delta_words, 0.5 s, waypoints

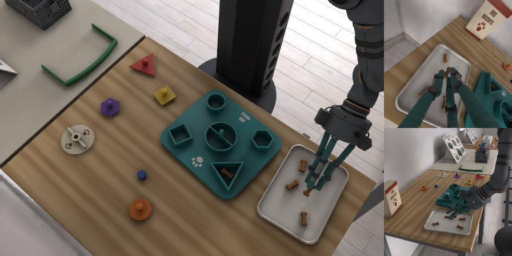R 288 934 339, -39 67 -63, -56 -72 -42, 19. Camera 996, -2 88 47, 100 2 0

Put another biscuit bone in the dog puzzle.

R left 43 up 16 away 19 tipnear 7 cw 27 tipright 18 close 19
